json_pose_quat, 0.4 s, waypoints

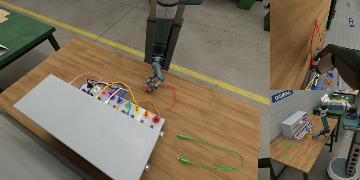R 526 58 855, 71 -44 -56, 53 85 0, 1, tips 15 35 124, 16 58 125, 7 44 66. Camera 929 135 1447, -51 -20 -83, -35 94 -1
{"arm": {"position": [0.526, 0.058, 0.855], "rotation": [0.453, 0.243, 0.848, -0.129], "gripper": 0.001, "thumb": [0.015, 0.035, 0.124], "index": [0.016, 0.058, 0.125], "middle": [0.007, 0.044, 0.066]}}

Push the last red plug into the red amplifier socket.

{"arm": {"position": [0.538, 0.075, 0.908], "rotation": [0.450, 0.212, 0.857, -0.138], "gripper": 0.000, "thumb": [0.016, 0.040, 0.123], "index": [0.017, 0.053, 0.124], "middle": [0.007, 0.045, 0.064]}}
